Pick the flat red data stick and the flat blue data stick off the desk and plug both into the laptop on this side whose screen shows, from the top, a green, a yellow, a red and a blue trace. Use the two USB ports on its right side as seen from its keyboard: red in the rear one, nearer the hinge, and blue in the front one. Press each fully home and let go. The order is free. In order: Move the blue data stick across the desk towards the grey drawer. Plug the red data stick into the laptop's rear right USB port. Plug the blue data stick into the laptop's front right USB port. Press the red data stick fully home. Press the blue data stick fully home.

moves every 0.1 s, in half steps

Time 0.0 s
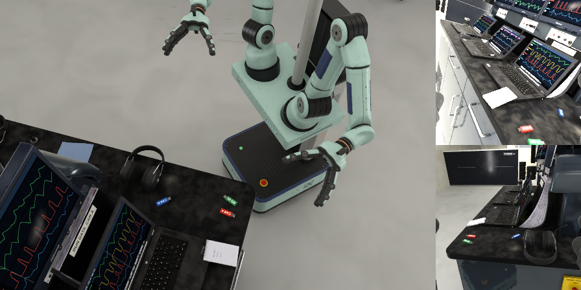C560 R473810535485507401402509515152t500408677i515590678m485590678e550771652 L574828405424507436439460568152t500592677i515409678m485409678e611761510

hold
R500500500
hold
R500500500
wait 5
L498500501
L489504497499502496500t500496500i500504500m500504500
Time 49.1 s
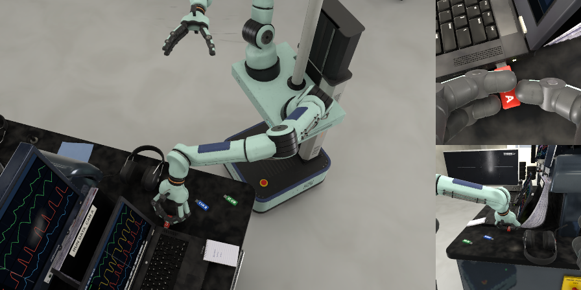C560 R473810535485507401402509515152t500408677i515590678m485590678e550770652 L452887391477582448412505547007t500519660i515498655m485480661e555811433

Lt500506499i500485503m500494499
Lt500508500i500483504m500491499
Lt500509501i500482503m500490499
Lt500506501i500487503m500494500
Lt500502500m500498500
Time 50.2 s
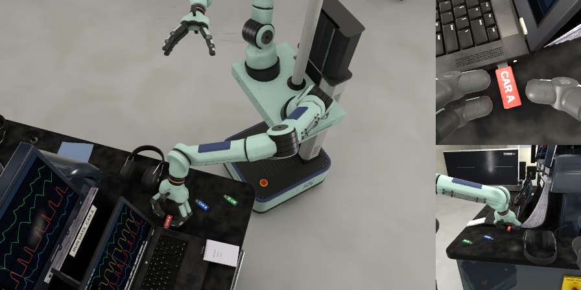C560 R473810535485507401402509515152t500408677i515590678m485590678e550770652 L452886391477582448412505547035t500529659i515473660m485472660e555810433

L502470508
L506460513500504500500
L512458513500510500500
L522464512500522500500
L527474509500532500500
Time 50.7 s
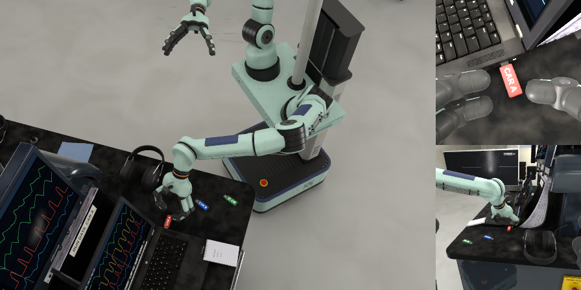C560 R473810535486507401402509515152t500408677i515590678m485590678e550770652 L456877395471582451418505557035t500529659i515473660m485472660e561804434

L531484506500538500500
L530492504500538500500e570494476
L528496503500538500500
L527500501502538499500
L527502501502536499500
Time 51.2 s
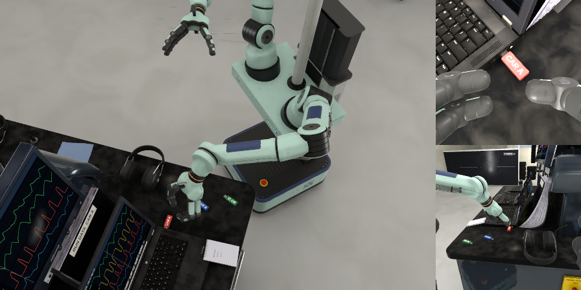C560 R473810535486507401402509515152t500408677i515590678m485590678e549770652 L463875396456582463442506581035t500529659i515473660m485472660e579802428

L527500501500536500500
L527500501500538500500
L527500501500538500500
L527500501502538499500
L527500501502536499500
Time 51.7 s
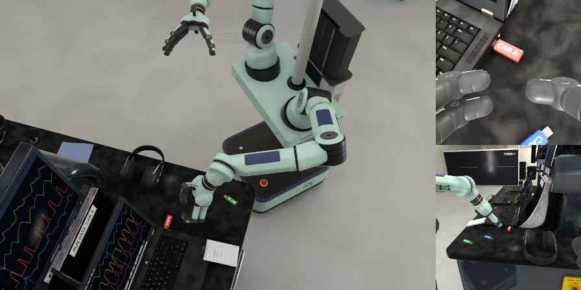C560 R473810535486507401401509515152t500408677i515590678m485590678e549770652 L470875396446582480473506596035t500529659i515473660m485472660e593806423

L527502501500536500500e546548471
L527502501500538500500e542552472
L527502499500538500500e534552474
L525498499500538500500
L525500501502538499500
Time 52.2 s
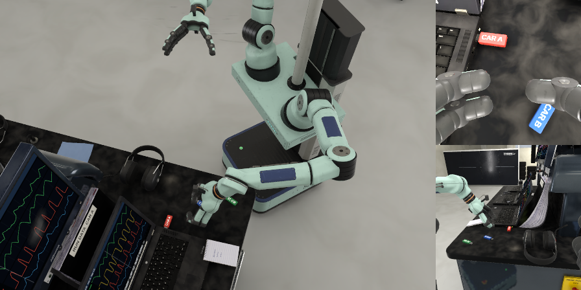C560 R473810535486507401402509515152t500408677i515590678m485590678e550771652 L477875397443582498507507600035t500529659i515473660m485472660e603818416

L525500501502538499500
L525502501500536500500
L523500502500536500500
L523500502500538500500
L523500500500538500500
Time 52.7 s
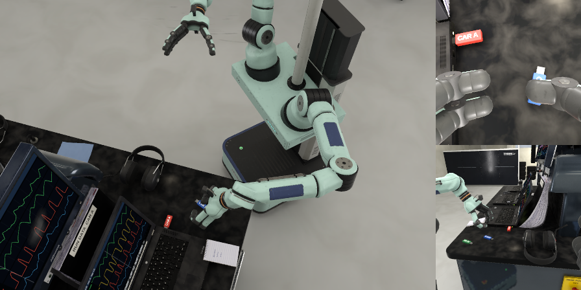C560 R473810535485507401402509515152t500408677i515590678m485590678e550771652 L484875398445582518540507591035t500529659i515473660m485472660e606830412

L525502501502536499500
L525500501501536498500
L523500502499538498500
L521500502499538498500
L523500500499536498500
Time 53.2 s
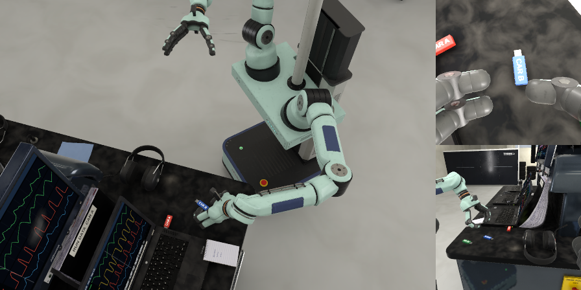C560 R473810535485507401402509515152t500408677i515590678m485590678e550771652 L491875398454582535568507573035t500529659i515473660m485472660e602837410

L521500502500532500500
L517500501500528500500e476522494
L513500501499522498500e474524495
L509500502499516498500e478522496
L506500500499510498500e485518498
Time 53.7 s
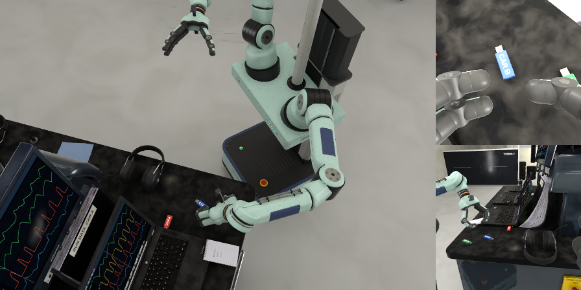C560 R473810535485507401402509515152t500408677i515590678m485590678e550770652 L495875399462582543582507557035t500529659i515473660m485472660e597842409

L502500501
hold
hold
hold
L493508506
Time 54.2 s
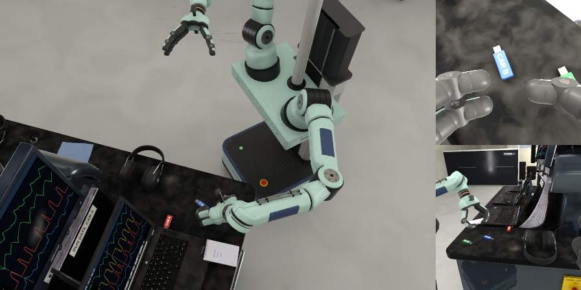C560 R473810535485507401402508515152t500408677i515590678m485590678e550771652 L495875399463582543582507556035t500529659i515473660m485472660e596843409

L487518512502498499500
L476528519
L471534523500496500500
L471538523
L478538519501498502500
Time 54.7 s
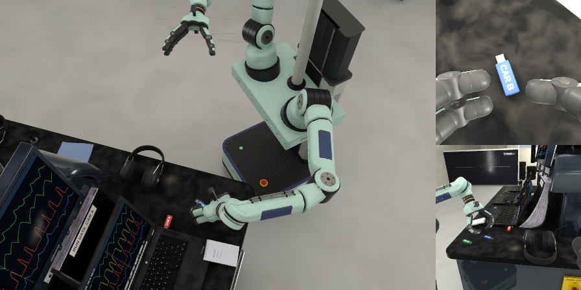C560 R473810535485507401402509515152t500408677i515590678m485590678e550771652 L488883404463582543581506558035t500529659i515473660m485472660e594848408

L485534513501498502500
L490528507
L495518504
L499512502
hold
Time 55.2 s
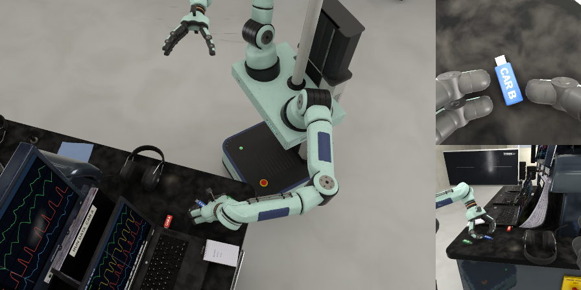C560 R473810535485507401402509515152t500408677i515590678m485590678e550771652 L486889406462582543581507559035t500529659i515473660m485472660e593852408

hold
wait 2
L499500502
L497502503
hold
L500504500
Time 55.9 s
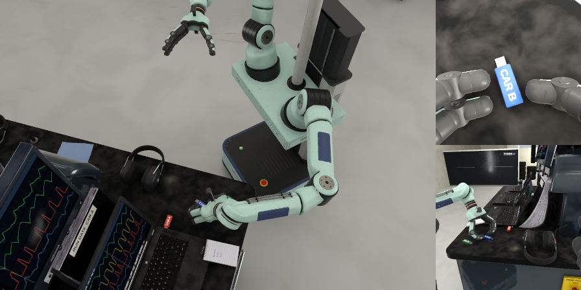C560 R473810535485507401402509515152t500408677i515590678m485590678e550771652 L486889406462582543581507559035t500529659i515473660m485472660e593853408

hold
L500504500
hold
L500502500
L500504500
hold
L500500500m500500501
hold
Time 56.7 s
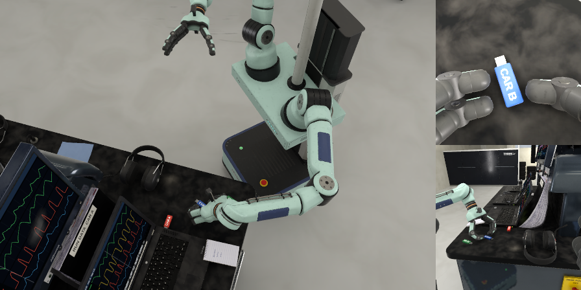C560 R473810535485507401402509515152t500408677i515590678m485590678e550771652 L486890406462582543581507559034t500529659i515473660m485472660e593853407

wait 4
Li500501500
Lt500496500i500504500m500504501
Lt500495500i500505500m500505500
Li500505500m500505500
Lt500497500i500505500m500505500
Lt500497500i500505500m500505500
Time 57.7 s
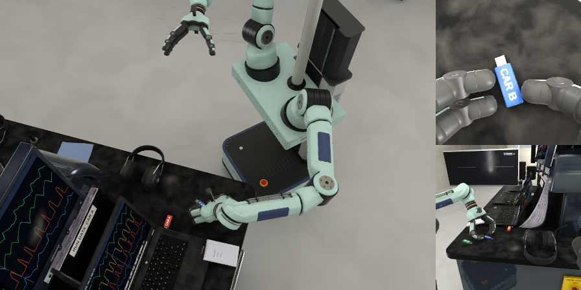C560 R473810535485507401402509515152t500408677i515590678m485590678e550771652 L486890406462582543581507559024t500524659i515478660m485477660e593853407

Lt500497500i500505500m500505500
Lt500496500i500505500m500505501
Lt500496500i500505500m500505501
Lt500496500i500505500m500505501
Lt500496499i500505500m500505500
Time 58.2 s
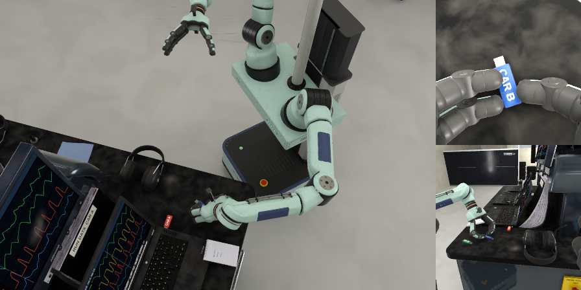C560 R473810535485507401402509515152t500408677i515590678m485590678e550771652 L486890406462582543581507559012t500519659i515486660m485484660e593853407

Lt500501499i500505500m500501500
Li500505500
Lt500497498i500501499m500502499
Lt500493497i500502498m500505498
Lt500490496i500504497m500508497
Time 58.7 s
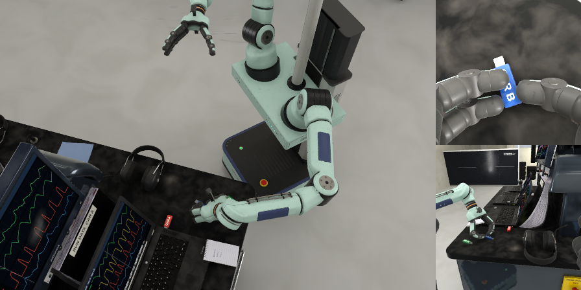C560 R473810535485507401402509515152t500408677i515590678m485590678e550771652 L486890406462582543581507559009t500519659i515492659m485484660e593853407

Lt500490495i500505497m500509496
L500502500t500490495m500510496
hold
hold
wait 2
L500496500
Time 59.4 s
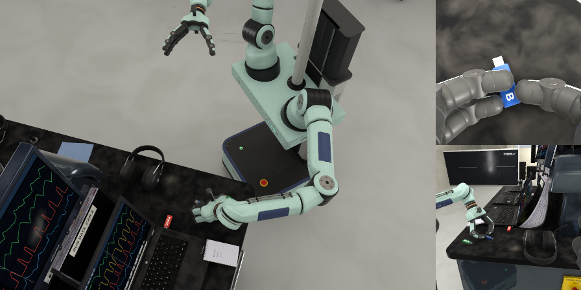C560 R473810535485507401402508515152t500408677i515590678m485590678e550771652 L486890406462582543581507559006t500518659i515496657m485483661e593853408

L498488501
L496472499500496500500t500492495
L496462499501490498500t500495497i500498502m500509496
L492464500501478498500t500496497i500497502m500508496
L487474499501468498500
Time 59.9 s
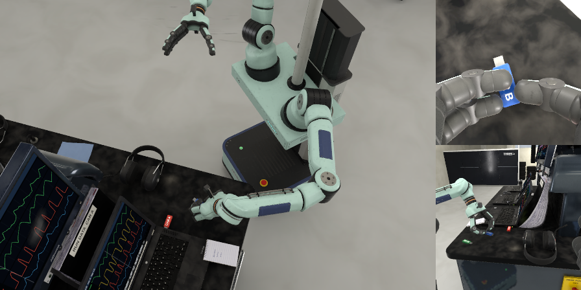C560 R473810535485507401402509515152t500408677i515590678m485590678e550771652 L485882406458582539574505567007t500518659i515494658m485483661e594847408

L485484498501462498500
L485490498499462498500
L485494498499462498500
L485496498501462496500t500495497m500508496
L485500500501462496500t500494497i500501500m500509496
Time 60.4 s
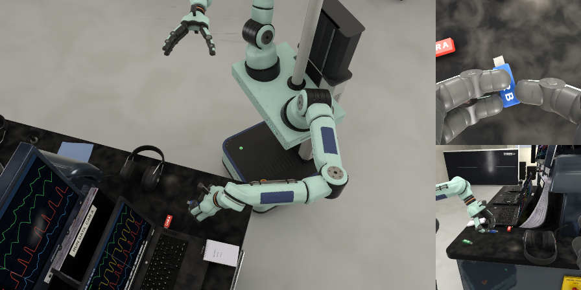C560 R473810535485507401402508515152t500408677i515590678m485590678e550771652 L480880405451584523546503589007t500518659i515493658m485483661e599840409

L484500500499462498500t500493496i500502499m500510495
L485500498499462498500t500492496e510472507
L485498498501462498500t500491495i500502498m500511494
L483500499501462498500i500502499m500512494
L481500499499462498500t500490495i500503499m500513494
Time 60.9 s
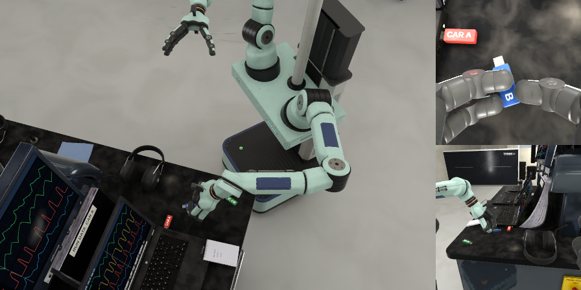C560 R473810535485507401402509515152t500408677i515590678m485590678e550771652 L476881404448585506513501599006t500518659i515496657m485483661e600831412

L483498499499462496500
L485498498499462496500
L483498499499462498500
L483500499499462498500
L483498499501462496500
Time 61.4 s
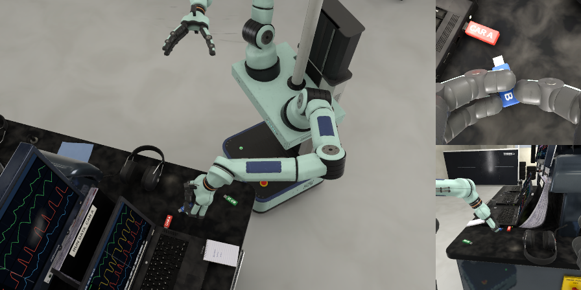C560 R473810535485507401402508515152t500408677i515590678m485590678e550771652 L471881403452587488478501597004t500517660i515498656m485483662e594818417

L483498499501462496500e460466522
L483500499499462496500
L483500499499462496500
L481498499501462498500
L481498497501462496500
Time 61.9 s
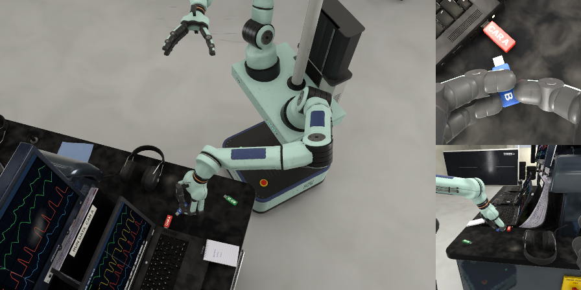C560 R473810535485507401402509515152t500408677i515590678m485590678e550771652 L467881402461588474446501584004t500517660i515498656m485483662e583809423

L482500497499462496500
L482500497499462496500
L482504495499464496500
L480510489499468496500
L481524478499478498500e458522499
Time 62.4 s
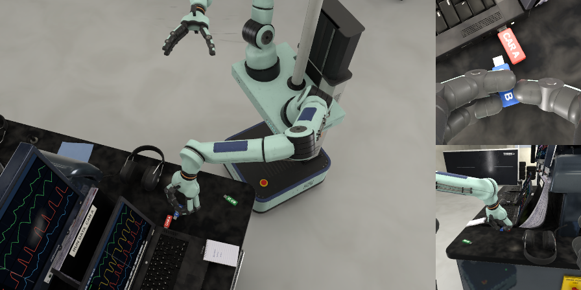C560 R473810535485507401402509515152t500408677i515590678m485590678e550771652 L462882400475589463422504563004t500517660i515498656m485483662e569807429

L485532469500488500500t500492495i500499501m500513493
L491528467500496500500t500495497i500496502m500511494
L493516477t500496498m500510495
L494506487
L497500488t500495497
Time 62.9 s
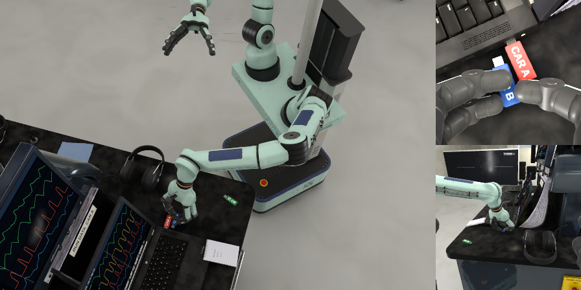C560 R473810535485507401402509515152t500408677i515590678m485590678e550771652 L460887394476590463420504560006t500518660i515495658m485483661e564813427

L497498490
L498498494
L499498498
hold
hold
L500498494499502502500
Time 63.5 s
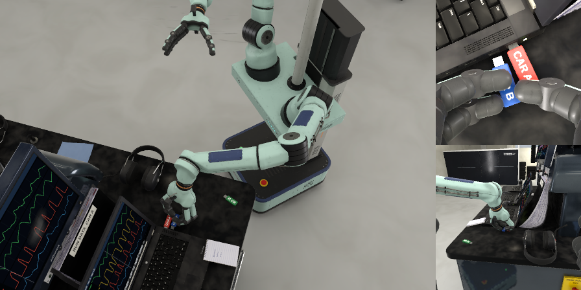C560 R473810535485507401402509515152t500408677i515590678m485590678e550771652 L459887393476590463420504560006t500518660i515494658m485484661e564813427

L499496490499502504500
hold
L499498496
hold
L500498500
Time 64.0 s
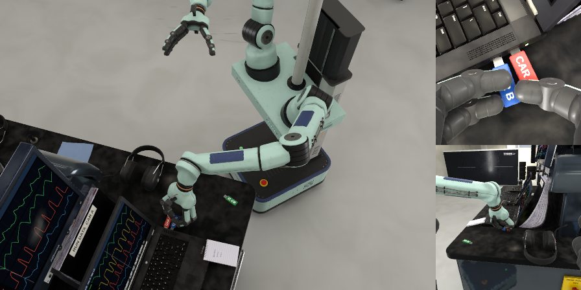C560 R473810535485507401402509515152t500408677i515590678m485590678e550771652 L459887391474589463421502561007t500518660i515494658m485484661e565813426

L501498498
hold
L502496499
hold
L502498499
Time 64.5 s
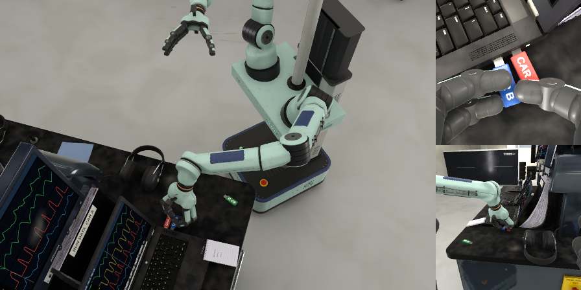C560 R473810535485507401402509515152t500408677i515590678m485590678e550771652 L459886391474589462421502561007t500518660i515494658m485484661e565813426

hold
L501500498
hold
L501500498500498500500
L499502498498496501500
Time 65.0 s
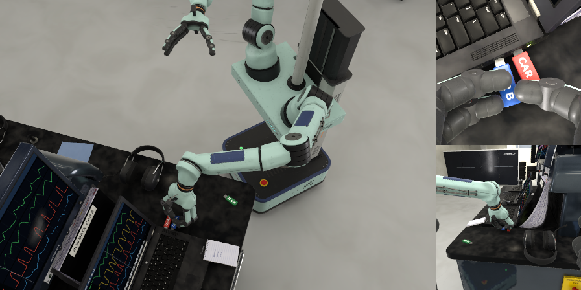C560 R473810535485507401402509515152t500408677i515590678m485590678e550771652 L460886390474589462421502561007t500518660i515494658m485484661e565813426

L496502499496494501500
L494502500496492501500
L494502500496490501500
L496504499494490502500t500493496
Lt500492495i500501500
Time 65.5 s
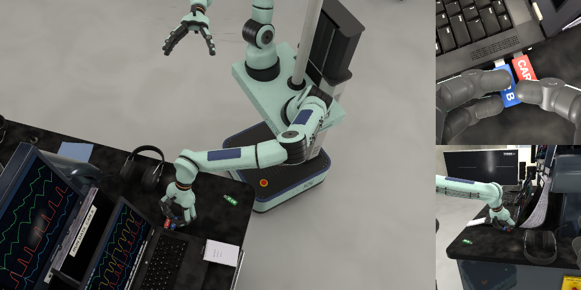C560 R473810535485507401402509515152t500408677i515590678m485590678e550771652 L459887391476587457416503554007t500518660i515494658m485484661e563812428

Li500502499m500510495
Lt500490494
Li500502499m500511495
Lt500489493i500502499
L499502498498498501500t500486491i500504498m500514493
L499502498497496503500t500485491i500504498m500515493
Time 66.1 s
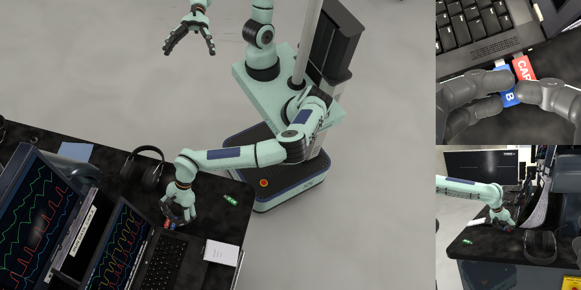C560 R473810535485507401402508515152t500408677i515590678m485590678e550771652 L459887391476587456415504553005t500518660i515498656m485483661e563812428

L499502498497496503500t500485491i500504498m500516492
L499502498494498502500m500517492
L499504498494500502500
L499504498496500501500
L499502496496500501500
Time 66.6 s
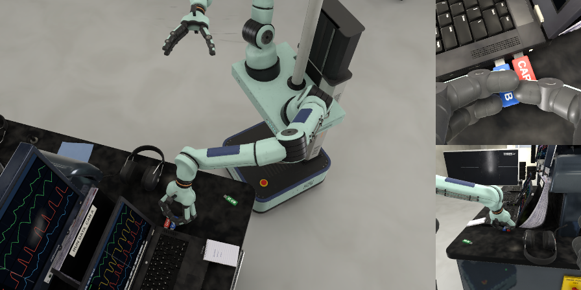C560 R473810535485507401402509515152t500408677i515590678m485590678e550771652 L458887391475584452414504552002t500517660i515501655m485483662e563811429

L499502496
L500502494498500501500
L500502494496500501500
L500502492
L498502492
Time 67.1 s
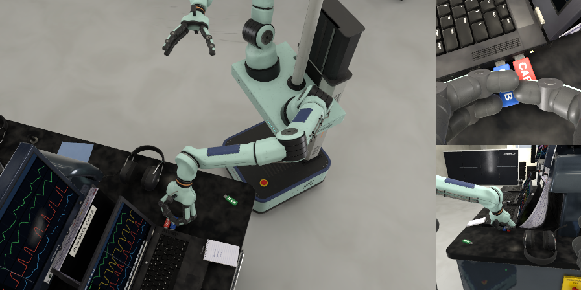C560 R473810535485507401402509515152t500408677i515590678m485590678e550771652 L458887390475583450414505551002t500516660i515501655m485482662e563810429

hold
hold
hold
Lm500518490
L501504496
hold
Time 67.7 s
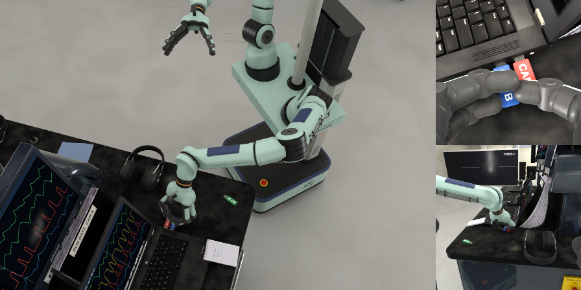C560 R473810535485507401402509515152t500408677i515590678m485590678e550771652 L458887390475583450414505551002t500516660i515501655m485482662e563810429

hold
hold
L500500500
hold
hold
hold
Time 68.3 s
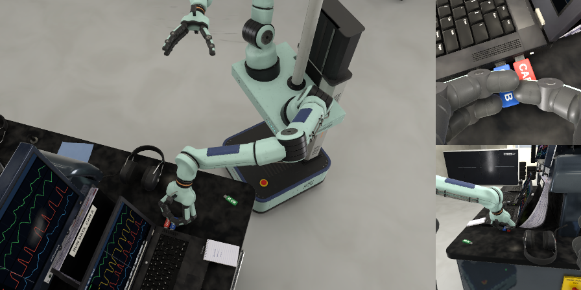C560 R473810535485507401402509515152t500408677i515590678m485590678e550771652 L458887390475583450414505551002t500516660i515501655m485482662e563810429

R500508479504500499500t500503500i500498500m500498500 Lt500491495m500511494
R500516456508500500500t500506500i500494500m500494500 Lt500499499m500502499
R501526429512502499500t500509500i500491500m500491500 L499498498t500501500i500499500m500499500
R502534412516504498500t500510500i500490500m500490500 L501492498
R503538401518504499500t500509500i500490500m500490500 L502484501t500501500i500498500m500498500
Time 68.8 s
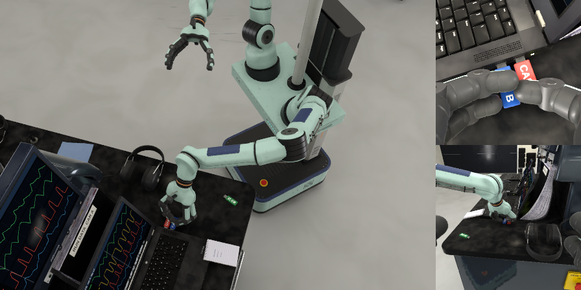C560 R473816519485517403402508517136t500420677i515578679m485578679e542768646 L458886390475583450414505551004t500517660i515500655m485482662e563810429

R503538399518502499500t500508499i500490499m500490499 L502476506t500502500i500496501m500498500
R503538401518502499500t500506499i500490499m500490499 L503462510t500504499i500487503m500496499
R502538404518504499500t500506500i500490500m500490500 L507454504500504500500t500506499i500483504m500494499
R503538401518504499500t500506500i500490500m500490500 L520456476501516502500t500507499i500483503m500493498
R503538399518504499500t500508500i500489500m500489500 L531464439499526504500t500503499i500488502m500496499e570500474
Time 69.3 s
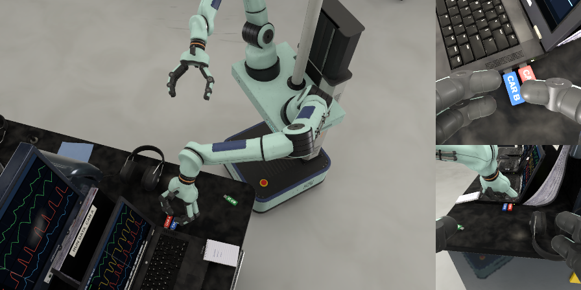C560 R473827493483533407402507520109t500431677i515562678m485562678e524765630 L461876388470582452418504558024t500525659i515482659m485475660e567805430

R503536399518502499500t500508500i500489500m500489500 L537480417498532507500m500500499e581516463
R503536399518502497500t500509500i500495500m500495500 L537490411498534509500i500497501m500502500e580528459
R501536402518504497500t500508500i500495500m500495500 L537494411498534509500e574540459
R501536402518504499500t500508500i500496500m500496500 L537496409498534507500m500502500
R501536400518504499500t500497500i500499500m500499500 L535500409498536507500m500501500
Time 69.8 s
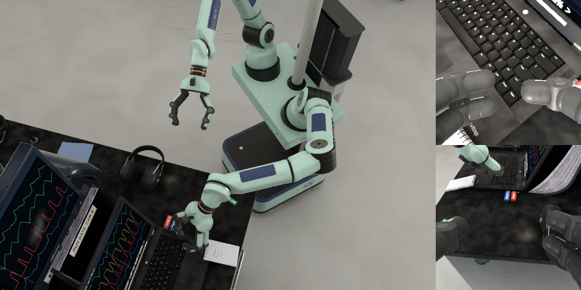C560 R474837467482549415403505523087t500443677i515552678m485552678e508767607 L470873364452579463440501580025t500524658i515477660m485477660e586813420

R499536401518502499500t500503500i500494500m500494500 L531504417498534509500
R497536401516502500500t500499500i500499500m500499500 L523524442498522507500
R499536401516502500500t500505500i500499500m500499500 L514542467497512505500
R503536399516504498500t500505500 L505540488
R499536401518504497500 L501530498
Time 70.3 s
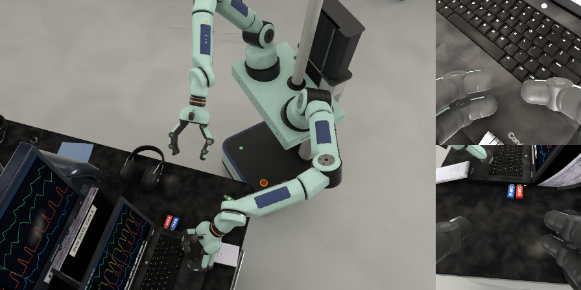C560 R474848440482563424403503526082t500446677i515550678m485550678e492779582 L474881353444577469452500588025t500524658i515477660m485477660e593826413

R501536400516502500500t500506500i500495500m500495500 L499516502
R499538401516502500500t500501500i500501500m500501500
R500546404515502500500i500501500m500501500
R499554409513502501500
R494566421508502500500
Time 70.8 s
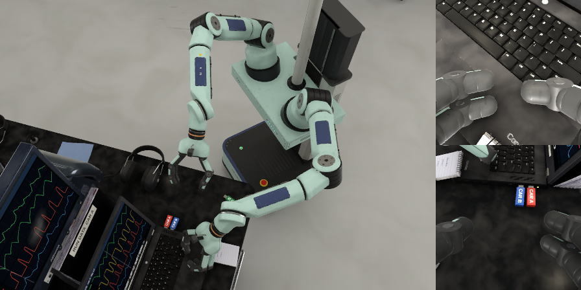C560 R473861415482574435404501527079t500448677i515550678m485550678e489798552 L474882353444577469452500588025t500524658i515477660m485477660e594827413

R491576430504502501500
R486584442
R486584450
R488572458
R490556463
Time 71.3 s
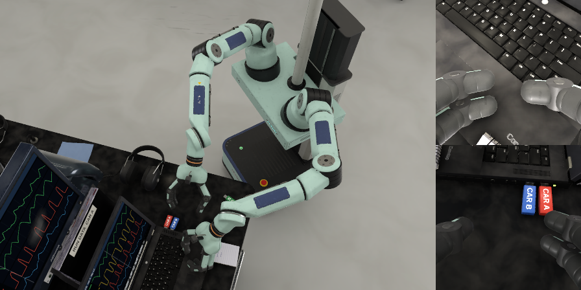C560 R470881402482575436404500527079t500448677i515550678m485550678e491817535 L474882353444577469452500588025t500524658i515477660m485477660e594827413

R490536472
R492522479
R497510488
hold
hold
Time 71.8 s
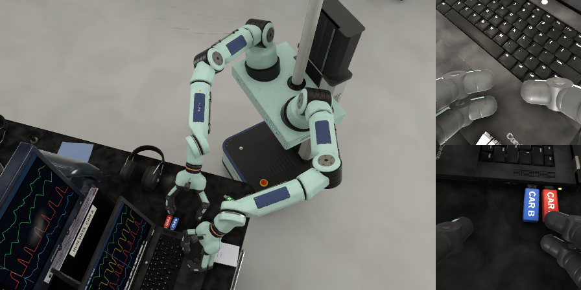C560 R469885398481574436404500528080t500448677i515550678m485551678e492824530 L474882354444577469452500588025t500524658i515477660m485477660e594827413

hold
L500504500
L500508500
L500514500
L500514500
